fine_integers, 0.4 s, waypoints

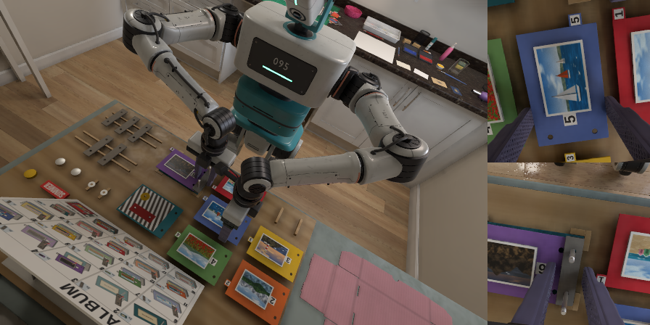R 426 -42 35, 0 -5 -100, 0 100 -5, 36. L 504 111 35, 1 0 -100, -100 0 -1, 95. Camera 793 135 684, -61 -12 -78, -47 86 23
42598,-4159,3471,26,-31360,858,3601,50422,11067,3542,-22155,22180,-23,9500

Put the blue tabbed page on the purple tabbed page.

42605,-4136,2982,24,-31389,830,10,50451,11046,3166,-22187,22184,5,10900
